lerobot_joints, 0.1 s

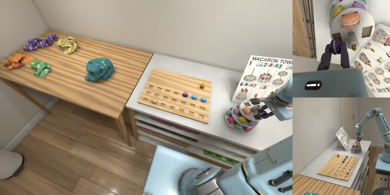R joints 42 31 19 108 -28 50 32, 482 -228 171, 0 0 -100, 86 50 0, 24. Torso joints 535. Base. Camera 8 209 712, 54 20 -82, 34 -94 0
{"j1.pos": 42.0, "j2.pos": 31.0, "j3.pos": 18.7, "j4.pos": 108.4, "j5.pos": -27.6, "j6.pos": 49.8, "j7.pos": 31.6, "grip.pos": 33, "t1.pos": 535.2, "forward.pos": 0.0, "left.pos": 0.0, "turn_left.pos": 0.0}

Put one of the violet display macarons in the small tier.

{"j1.pos": 41.4, "j2.pos": 32.6, "j3.pos": 17.8, "j4.pos": 109.5, "j5.pos": -27.3, "j6.pos": 46.5, "j7.pos": 32.9, "grip.pos": 25, "t1.pos": 535.1, "forward.pos": 0.0, "left.pos": -0.2, "turn_left.pos": 0.0}
